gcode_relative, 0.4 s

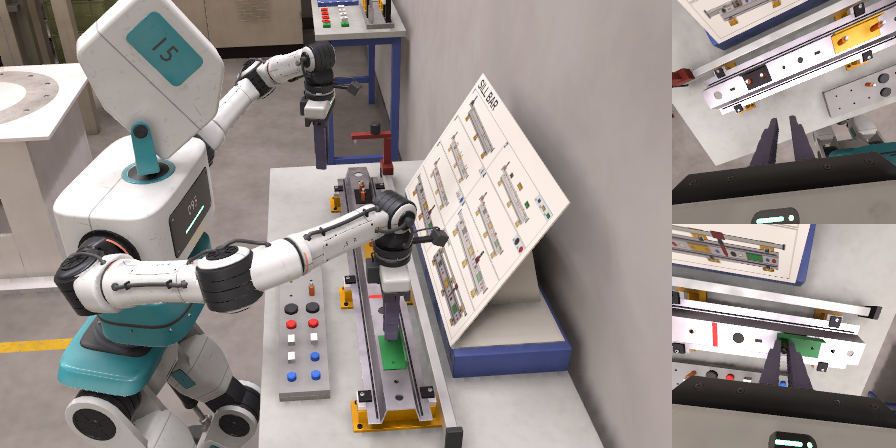R 554 -112 115, 0 -1 -100, 24 -97 1, 12. L 337 350 213, 0 0 -100, 0 -100 0, 22. Base. Camera 648 -1070 982, -16 82 -55, 98 18 -3

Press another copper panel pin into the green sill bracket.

T1 G91 G1 X-0.1 Y0.0 Z-8.2 A0.0 B0.0 C0.0 S0.5
